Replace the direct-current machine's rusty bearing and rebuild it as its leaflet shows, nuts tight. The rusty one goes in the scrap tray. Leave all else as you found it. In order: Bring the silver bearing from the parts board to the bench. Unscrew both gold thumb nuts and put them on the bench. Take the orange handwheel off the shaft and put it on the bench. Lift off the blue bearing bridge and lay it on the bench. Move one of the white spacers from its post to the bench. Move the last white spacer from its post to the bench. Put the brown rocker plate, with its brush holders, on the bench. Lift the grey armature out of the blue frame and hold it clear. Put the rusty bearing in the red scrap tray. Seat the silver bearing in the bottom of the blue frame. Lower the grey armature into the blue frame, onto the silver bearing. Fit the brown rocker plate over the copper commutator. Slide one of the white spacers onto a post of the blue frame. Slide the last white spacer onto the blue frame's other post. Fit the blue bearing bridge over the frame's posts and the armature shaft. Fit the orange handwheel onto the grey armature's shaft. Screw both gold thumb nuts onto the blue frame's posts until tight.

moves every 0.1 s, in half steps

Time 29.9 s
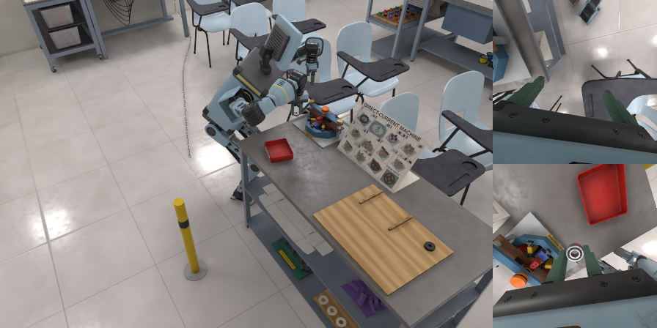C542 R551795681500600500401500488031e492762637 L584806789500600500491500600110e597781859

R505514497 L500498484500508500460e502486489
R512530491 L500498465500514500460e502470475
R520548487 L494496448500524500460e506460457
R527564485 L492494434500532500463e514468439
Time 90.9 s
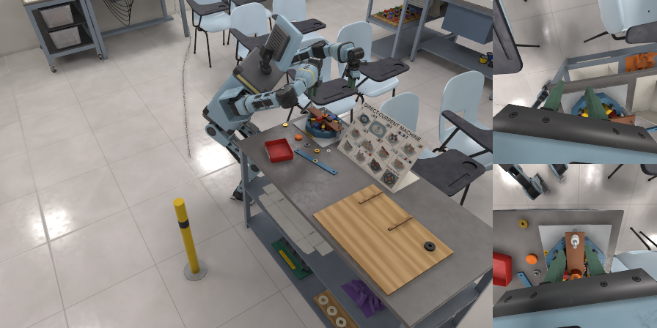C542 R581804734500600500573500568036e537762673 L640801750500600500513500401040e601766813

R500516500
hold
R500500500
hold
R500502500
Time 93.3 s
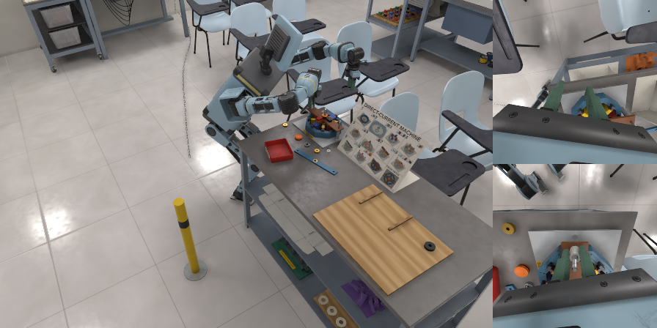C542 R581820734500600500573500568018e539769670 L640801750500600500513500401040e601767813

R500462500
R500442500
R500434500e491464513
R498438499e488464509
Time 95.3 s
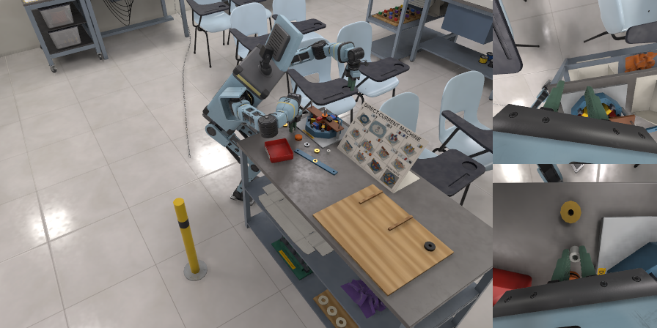C542 R550842704500600500573500568018e511782638 L640801750500600500513500401040e601766813

R500502500500500500513
hold
hold
hold
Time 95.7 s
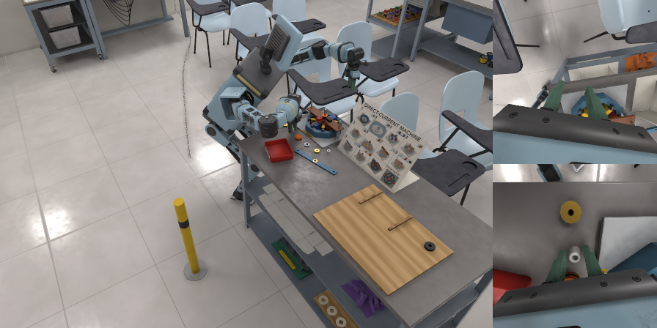C542 R550842704500600500573500568031e511783638 L640801750500600500513500401040e601766813

hold
hold
R500486500
R500470500
R500446500
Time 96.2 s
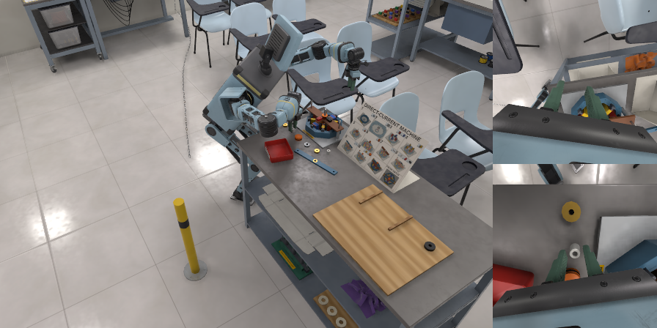C542 R550837704500600500573500568031e510781638 L640801750500600500513500401040e601766813

R502428500
R512420499500506500500e496458509
R525424500500512500540e507456519
R540436503500524500540e516462523
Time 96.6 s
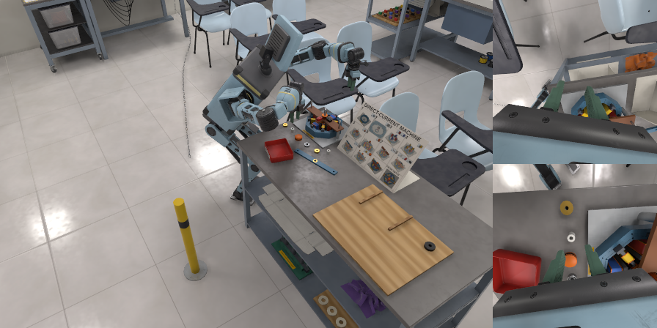C542 R554820704500600500578500563045e510773640 L640801750500600500513500401040e601767813

R550448504500534500540
R554456503500536500540
R556458501500536500537
R558458502500536500500
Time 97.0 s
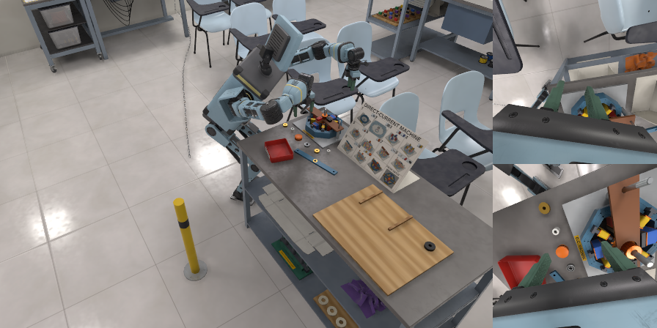C542 R565811704500600500591500542096e515767646 L640801750500600500513500401040e601767813

R560460502498536500500
R562464502500536500500
R563470503500536498500e528476539
R566476503500536498500e531478542
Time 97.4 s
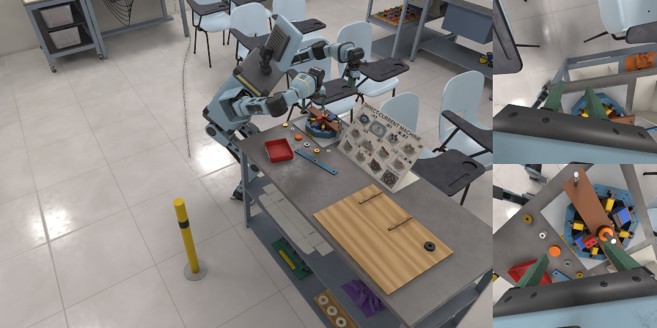C542 R578803705500600500599500515104e522762654 L640801750500600500513500401040e601767813

R566480503500536498500
R563490503500532498500
R552500502500526500500
R533512500500516500500
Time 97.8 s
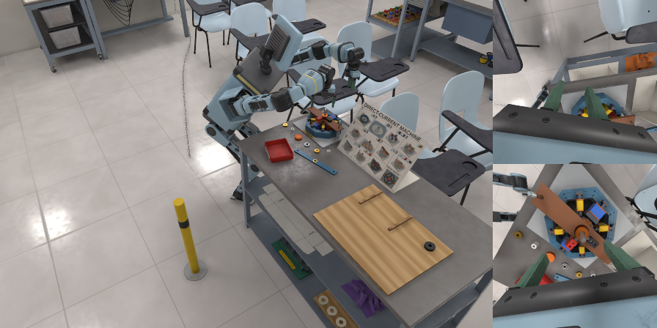C542 R593801705499600501599501489104e529760663 L640801750500600500513500401040e601766813

R513520501500510498500
R502514500500526498500
R500504500500552498500
R500500500500578500500e493482506
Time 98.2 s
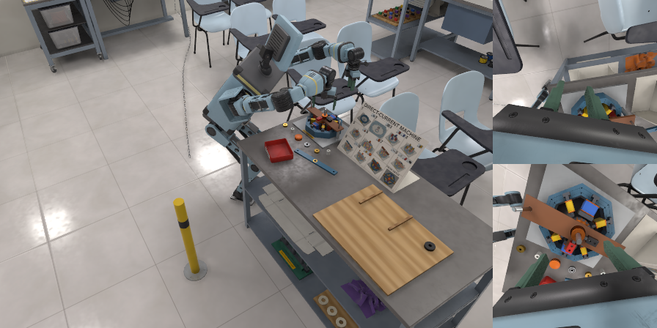C542 R593804705500600500592500461104e530761663 L640801750500600500513500401040e601766813

R500500500500596500500
R500500500500604500500
R500500500500604500500
R500500500500604498500e492474510
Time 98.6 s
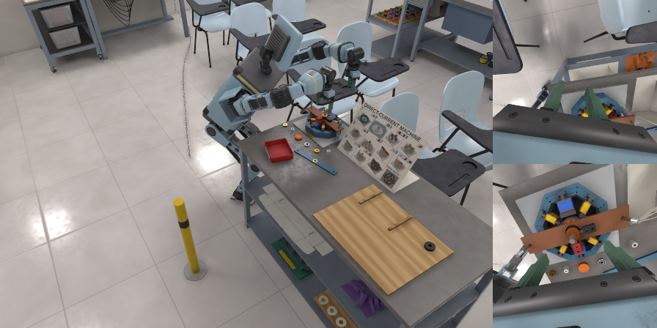C542 R593804705500600500546500411104e529757665 L640801750500600500513500401040e601767813

R500500500498604499500
R500500500500606500500
R500500500500604500500
R500498500500604500500
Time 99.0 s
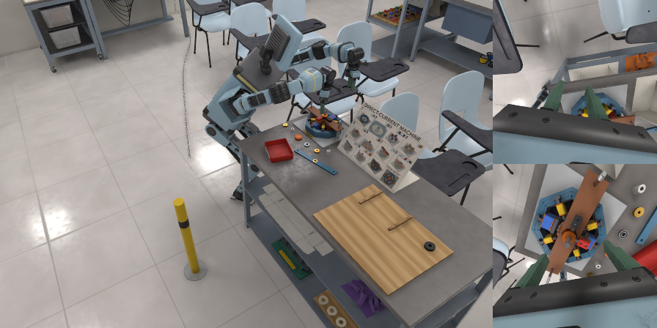C542 R593804705500600500468500405104e527752667 L640801750500600500513500401040e601766813

R500500500500600500500
R500500500500586498500e497494503
R500500500500566500500e504514493
R500500500500536500500
